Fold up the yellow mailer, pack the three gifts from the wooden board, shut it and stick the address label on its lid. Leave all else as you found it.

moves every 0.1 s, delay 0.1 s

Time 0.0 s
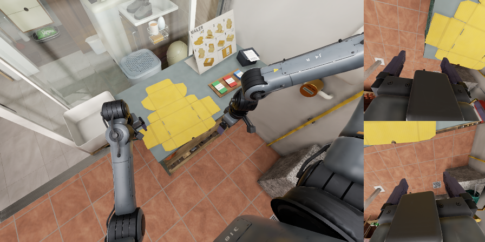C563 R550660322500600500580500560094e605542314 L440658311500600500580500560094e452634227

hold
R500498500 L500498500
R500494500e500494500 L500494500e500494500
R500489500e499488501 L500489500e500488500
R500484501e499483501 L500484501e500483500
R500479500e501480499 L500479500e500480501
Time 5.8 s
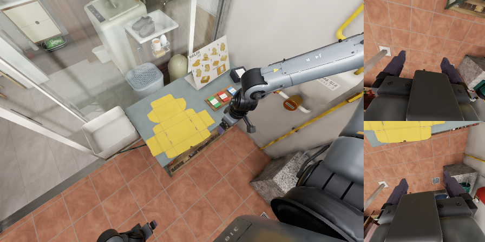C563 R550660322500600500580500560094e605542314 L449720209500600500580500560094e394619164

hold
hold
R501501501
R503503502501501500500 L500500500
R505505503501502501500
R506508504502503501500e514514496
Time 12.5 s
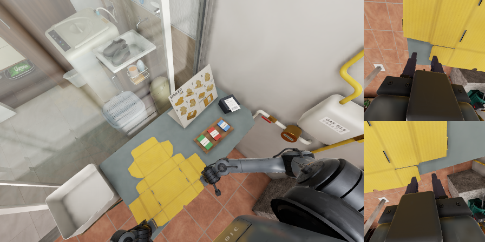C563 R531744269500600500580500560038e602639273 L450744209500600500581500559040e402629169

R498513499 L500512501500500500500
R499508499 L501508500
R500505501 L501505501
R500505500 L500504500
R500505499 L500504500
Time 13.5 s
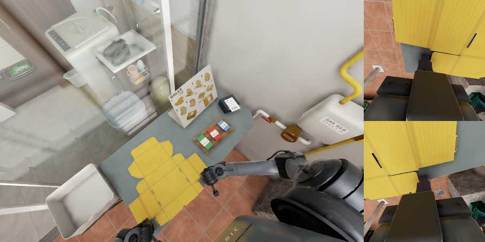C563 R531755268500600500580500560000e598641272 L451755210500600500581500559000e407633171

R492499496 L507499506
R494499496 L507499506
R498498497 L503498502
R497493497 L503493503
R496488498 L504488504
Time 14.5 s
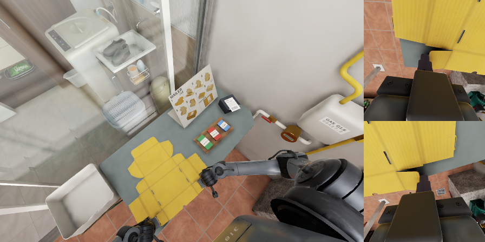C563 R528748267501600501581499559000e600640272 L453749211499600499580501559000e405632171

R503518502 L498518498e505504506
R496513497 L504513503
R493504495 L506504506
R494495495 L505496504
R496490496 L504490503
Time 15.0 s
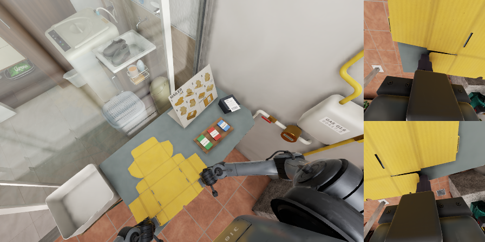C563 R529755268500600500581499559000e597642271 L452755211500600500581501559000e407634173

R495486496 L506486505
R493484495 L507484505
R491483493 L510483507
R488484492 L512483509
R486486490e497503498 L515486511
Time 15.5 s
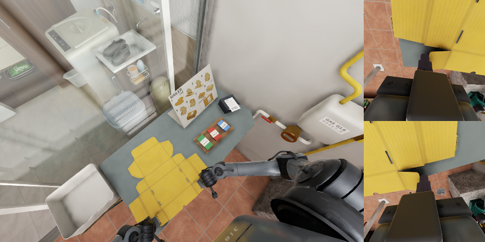C563 R528748266501600501581499559000e599641271 L454748212499600499580501560000e406632171

R482489487e493505497 L518490513e503504510
R476494482e487509493 L525494518
R471499478e482512491 L531498523
R476501482e481510493 L527501520
R478503484 L522504517
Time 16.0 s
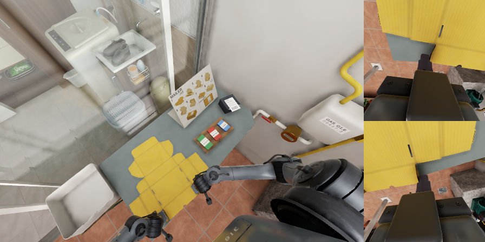C563 R517742258501600500581499559000e594644268 L465742220500600500580501559000e410635177

R479508485 L520509515
R481513486 L519514513
R485517489 L515517511
R489518492 L511518508
R495515496 L505515504
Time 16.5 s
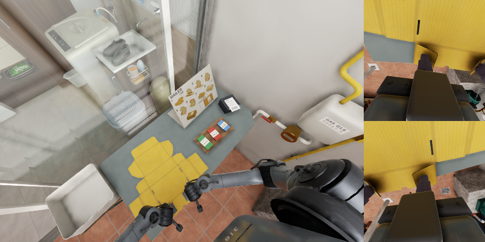C563 R506748251501600500581499559000e583649265 L475748228500600499580501559000e420642185

R501510500 L500510500
R503506501 L498505498
hold
L499502499500500500500
hold
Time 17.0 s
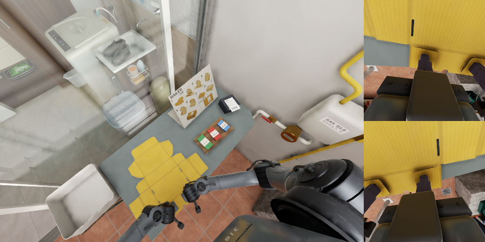C563 R505752250500600500581500559000e580650265 L476753229500600500580500559000e423643187

hold
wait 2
R503500502 L498499498
R506484504 L495484496e489495496
R509467507 L492466494e481490490
R513459510 L486458491e477487483
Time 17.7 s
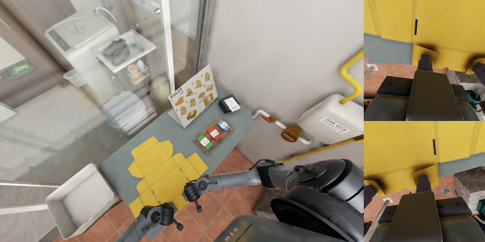C563 R507747251500600500581500559000e582649265 L475747227500600500580500559000e420642186

R518461515 L479461487e475486479
R521476527e525491497 L468476487e475483480
R520492539e516492503 L458493492e476481484
R510503545e503497506 L454503504e481483492
R501510545e491502508 L456509513e487488501
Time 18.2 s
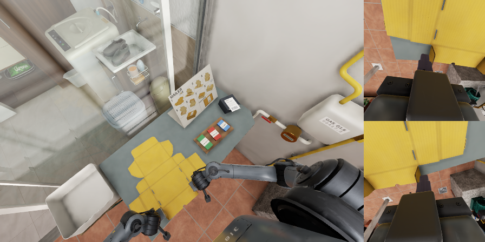C563 R516734265500600500581500559000e596645264 L458734223500600500580500559000e407633176

R492513545e482505512 L459513519e492493508
R488514544e478505515 L462515523e496496512
R487515543e475504517 L463515525e499498515
R486516542 L463516526e501499518
R485516542 L464516527e504500521
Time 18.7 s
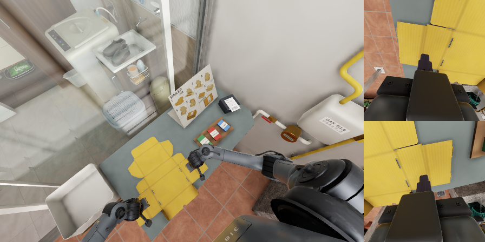C563 R512741287500600500581500559000e586646271 L439741233500600500581500559000e403629180

R483516541 L466516528e507501523
R480517538 L469518530e511503528
R478518533 L474518530e515505532
R485514519 L486514520
R494510504 L498511507
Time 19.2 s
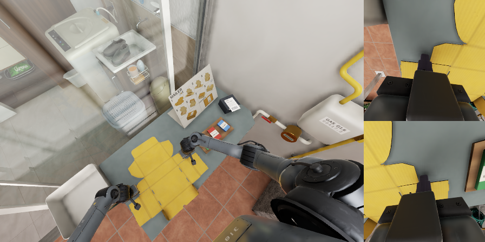C563 R502751309500600500581500559000e567646282 L421751249500600500581500559000e408631195

R500509497 L503509499
R500507498 L502506500
L500503501
hold
hold
R495501498 L503501502
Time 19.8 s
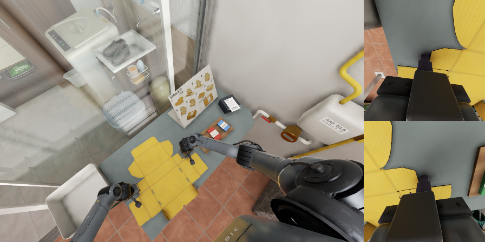C563 R501755310500600500581500559000e563646282 L421755252500600500581500559000e412632198

R492500495 L507500505
R491499494 L507499505
R497498498 L503498501
R497493497 L504493502
R496488497 L504488503
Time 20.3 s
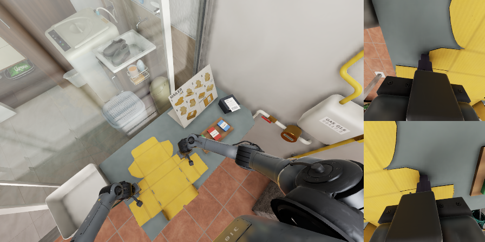C563 R499755309501600501581499559000e562647282 L422754252499600500580501559000e412632199

R495486496 L506485505
R495486497 L506486504
R501493501 L500493500
R507502506 L493502495
R508513505 L492513494
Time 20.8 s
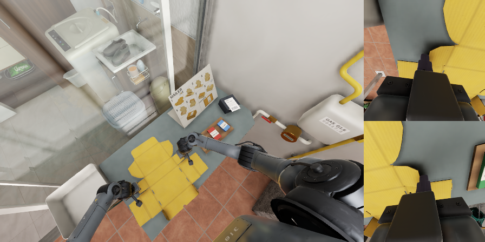C563 R498749309501600501581499559000e565647281 L422749253500600500580501559000e409631197

R502518502 L497518498
R497513497 L505513503
R493503495 L507504505
R495496495 L506496504
R496490497 L504490503e494495500
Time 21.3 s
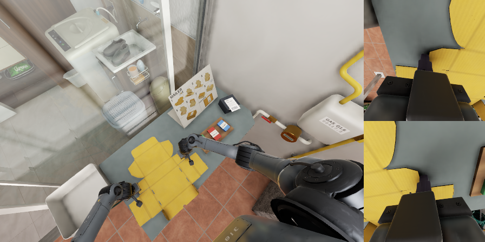C563 R499755309500600500581500559000e562647281 L422754252500600500581500559000e412633199

R494486496 L506486505e491493499
R492484495 L507484506
R490484493 L510483507
R488484491 L512483509
R486486489 L515486511
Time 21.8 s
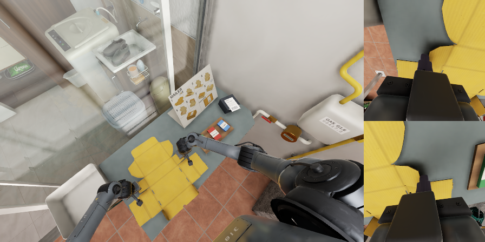C563 R497747308501600501581498559000e565647280 L424747254499600499580501560000e409630198

R482490487 L518490513
R476494482 L525494518
R470499477 L531499523
R476502481e483501497 L527502519
R478503483e483499499 L523503517
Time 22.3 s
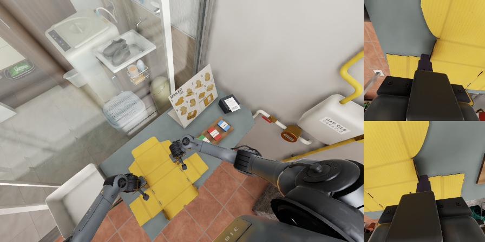C563 R487742300501600500581499559000e560649277 L434742261500600500580500560000e412631202

R479508485 L520508515
R481513486 L519514514
R485517488 L516517511
R489518491 L512518508
R495515496 L505515503
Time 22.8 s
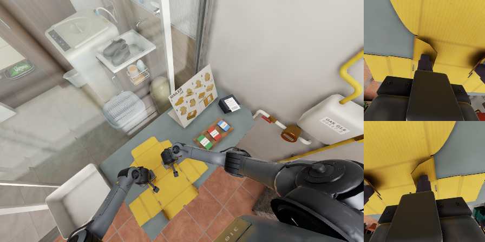C563 R476748292501600500581499559000e549648276 L445748269500600500580500559000e424634212

R501510501 L499510500
R502506502 L497506499
hold
hold
hold
hold
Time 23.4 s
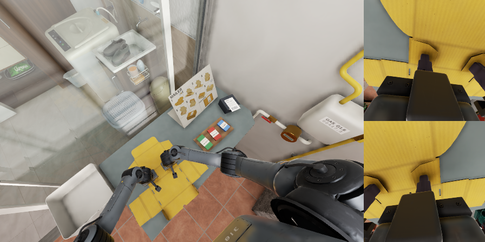C563 R475752291500600500581500559000e545647276 L446752270500600500581500559000e428635214

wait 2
R502499501 L498499499
R505484503500500500500 L495484497e482494494
R508467506 L492466494e469489486
R513459511 L485458490e464487480
R520461514 L480461484e465486476
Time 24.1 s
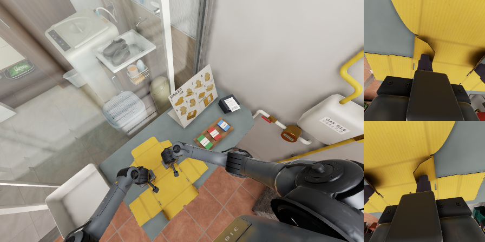C563 R477743293500600500581501559000e551649276 L443742268500600500581500559000e421633211

R534476517 L474476473e468489470
R545492519 L471492463e472491464
R551504514 L474504456e477493461
R551510510 L477510454e482494461
R550514505 L481513453e486495462
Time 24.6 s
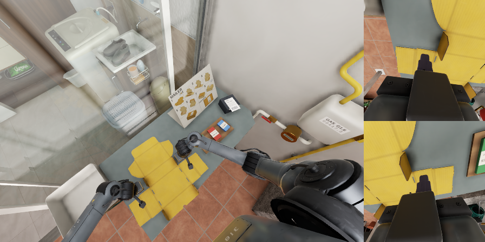C563 R496735301500600500581500559000e569649274 L431735253500600500581500559000e404627193

R549515503 L484515453e489495463
R549516502 L484516453e491494465
R548518501 L485518455e494494469
R542525500 L488525460e500500477
R535531499 L492531467e505505486
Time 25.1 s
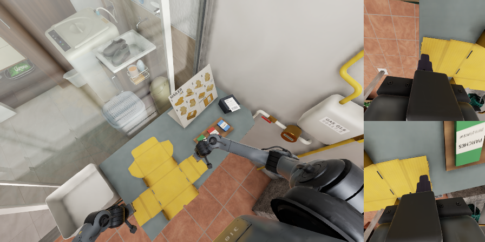C563 R526745302500600500581500559000e591644275 L420745225500600500580500559000e398624174

R520524499 L496524481
R506514499 L499513495
R499508501 L499508502
R499505500 L500506500
R500503499
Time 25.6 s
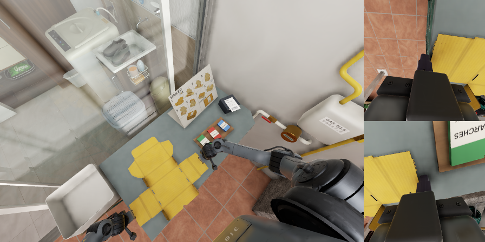C563 R533755302500600500581500559000e593643274 L418755218500600500581500559000e401627171

L500501500
hold
L500500500
R499502500
R498501502 L501498501
R497500504500499500500 L501497502500499500500
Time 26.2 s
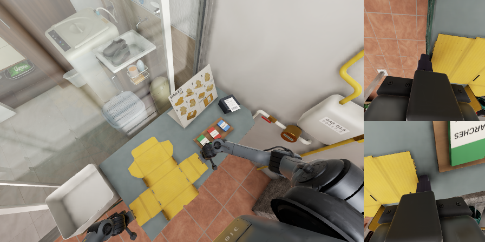C563 R533755302500600500581500559000e593643274 L419755218500600500581500559000e401628171

R493500502 L503498505
R491500499 L506499506
R495499496 L506499503
R499497498 L503498500
R497492498 L503493502
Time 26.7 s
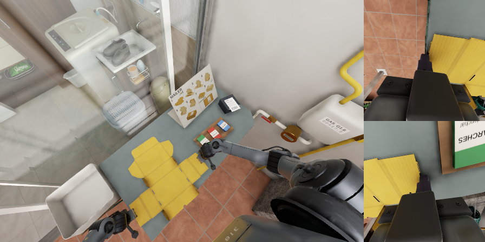C563 R531755302500600500580500560000e591643275 L420754220500600500580501560000e401628172

R496487497 L503487503
R494484495 L505484505
R492483494 L508483506
R490483492 L510482509
R488483490 L512483510
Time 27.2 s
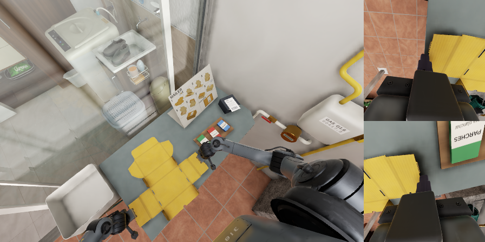C563 R529747301501600501580499560000e594643274 L422747221499600499580501560000e399626170

R487485489 L513485511
R488490491 L512490510
R499502499 L501502502e498499502
R510513507499500502500 L490513493502500498500
R515512511495500507500 L486512489506500493500
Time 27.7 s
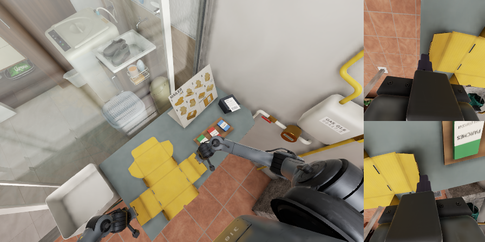C563 R527743300501600500580499560000e594643272 L424743222500600499580501560000e398624170

R513504510491500513540 L487505489509500488540
R503499502489500514500 L496499497511500486500
R492498494489500514500 L507497507512500485500
R492500494489500515500 L508500507512500485500
R498502497490500514500 L504502503510500487500
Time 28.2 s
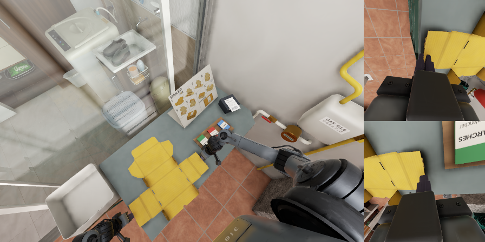C563 R529744301477596483577528558000e598641274 L422744221523596517577471557013e396620161

R500501500494500508500 L501502500506500492500
hold
hold
hold
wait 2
R498507498496500505500 L502507502504500495500
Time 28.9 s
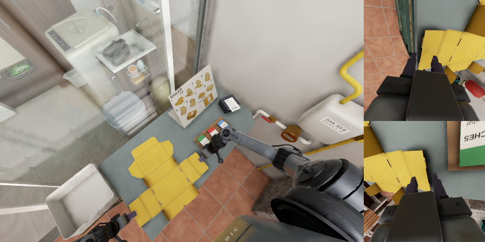C563 R529745301468592476573540555040e597640275 L423745221533591524573460555040e396621160

R495514496493500509500 L504513504507500491500
R494513496495500506500 L506513504505500494500
R494509496 L506509504
R493505495 L507505505
R493501494 L507501505
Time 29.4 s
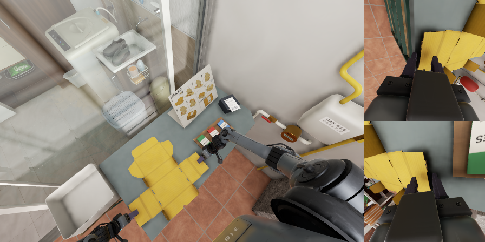C563 R526750299460587470569550552040e591642277 L425750223540586530569450552040e400625162

R494496495 L506496505
R495492496 L505492504e496495500
R495490496 L506489504e494493499
R494489496500500501486 L506489505500500500486
R494491496 L506492504
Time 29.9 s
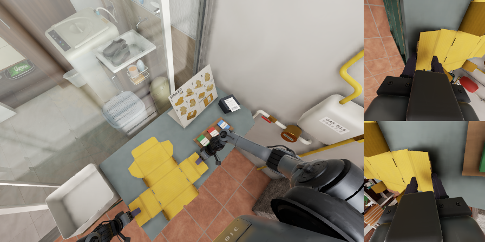C563 R523748296461587470570550552040e592643275 L428747226540587530570450552040e399624162

R494494496500500500469 L506494504500500499469
R494495495 L506494504
R495495495501500499500 L506495505499500501500
R494495495505500494500 L506496505495500507500
R493496495509500488500 L507496506491500512500
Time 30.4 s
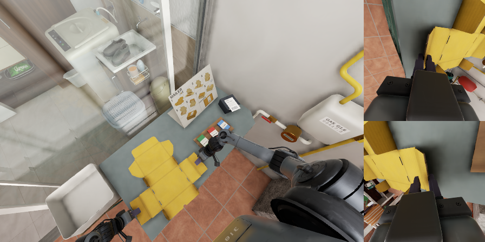C563 R520744294461587471570549552025e594643273 L431744227540587530569450552010e398623161

R492498494511500485500 L507497506489500515500
R493498494512500485500 L508498506488500515500
R493498495512500485500 L508499505488500515500
R493499494512500485500 L508500505488500516500
R492500494512500485500e483506501 L507500505488500516500
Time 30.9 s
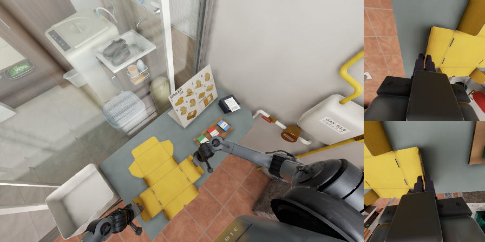C563 R517742292486598489579518559009e592644270 L434742230515598511578482559009e399625169

R493500494511500484500 L507500506488500515500
R493501495512500484500 L507501505488500516500e522516541
R494501495511500485500 L506501505489501515500
R497500498507500491500 L504500504493501509500
hold
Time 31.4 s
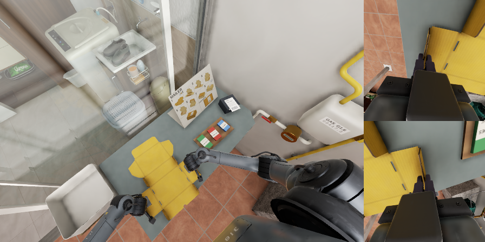C563 R513742289515598511579482559009e581648271 L438742233486598490579518559009e409633188

hold
R500501500500500500491 L500501500499500500491
hold
R500500500
hold
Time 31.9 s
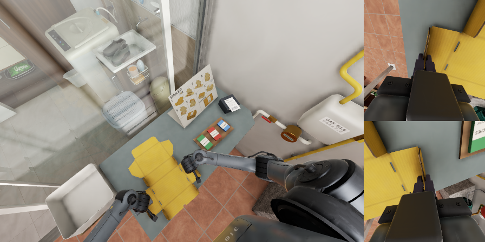C563 R513742289517598513578479559008e580648271 L438742233483598487578521558003e411634190

hold
L500500500500500500500
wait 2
R498494499501500499500 L501494500499500501500
R497487497502500498500 L503487501498500503500
R495481495502500498500 L505481504
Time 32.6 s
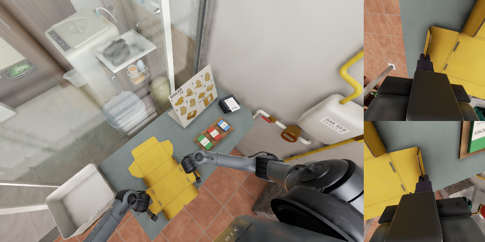C563 R513741289517598513578478559002e580648271 L438741233483598487578522559002e411634191

R492476494501500498500 L508476507499500501500
R487476491 L511475510
R485477489 L515476513500501500500e503496520
R484480487 L518480514e499487533
R484485489499501501528 L516485513501500499528e494481534
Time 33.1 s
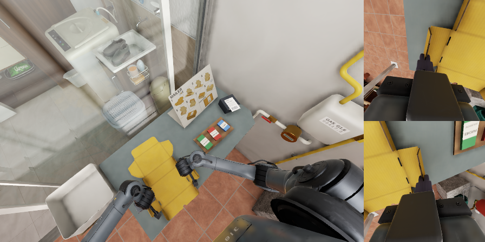C563 R508728285521597516577474558002e578651262 L443728237480597484577526558002e413634196

R497496499495500506500 L501495501505500494500e478482499
R512506509490500512500 L487505489509501488500e465484460
R520512512489501514500 L482512483511501485500
R518513513489501514500 L482513485512500485500
R515509513490500514500e511498492 L484509489511500486500
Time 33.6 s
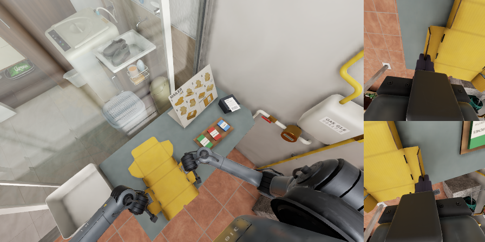C563 R509728286506600504580492560002e582651254 L442728236494600495580508560012e401625190

R512502509491500512500e506499495 L487501492510500488500
R510488507494500507500 L490488495507500493500
R506479502498499502491 L494478497503502497505
R510485490502490498500 L506484506504511499500
R516496478505480497481 L519495515507520499505
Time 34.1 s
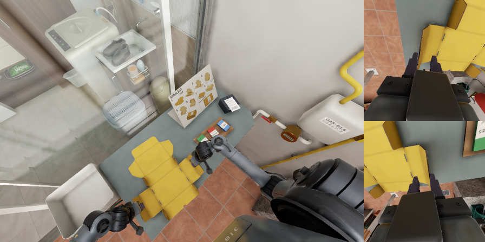C563 R515725290488599491579514560030e583651249 L436725232511599508580486559035e392617172

R520502471505475496500 L526500518508524499500e502503516
R518502471505475496487 L525500519508525499506
R515502472504475497500 L523500519508525500500
R515503471503475498495 L525502518508524500506
R512505470503475498500 L527504521508524500500
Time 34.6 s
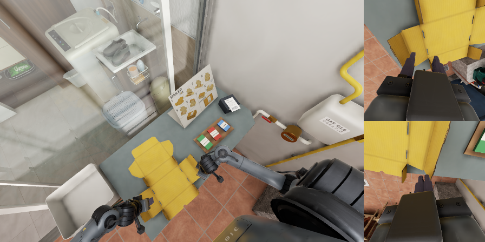C563 R524724275498600497545504589004e600644252 L449723241518597516597479516046e393618179

R509507470502475499500 L528507522508524500509
R506508471501474500500 L530510524509525501500e513508529
R505508471500474500500 L532514525509524501510e516509532
R504509472500475500500 L534517526509523502500e521512532
R502511472500475501500 L535519526509523502509e525513532
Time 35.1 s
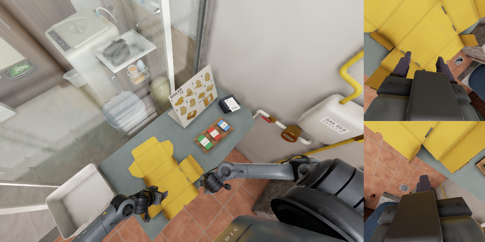C563 R529728259500600500497500600000e607637267 L465729254526594521593482467071e400623194

R498514476501475501500 L536520527510523502500e528512533
R493516480503475502500 L536520528510523503510
R488520484504475502500 L535520527509523503500
R487521489505477502500 L533518525509521502500
R490513494503486502500 L520511514506512501500
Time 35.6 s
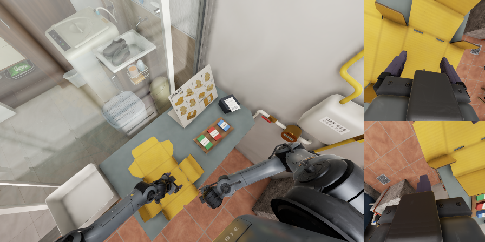C563 R526737247498600505451495587000e598638280 L485740269532591524569495427090e417630212

R497503497501495501500 L506503504502504501500
hold
R500500500
hold
hold
